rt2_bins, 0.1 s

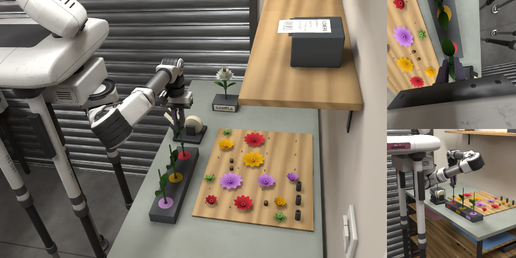R 499 68 204, 0 -10 -100, -100 -1 0, 14. Base. Camera 910 -976 997, -26 76 -60, 96 25 -10

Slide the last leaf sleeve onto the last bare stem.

0 128 128 117 128 128 128 232 128 128 128
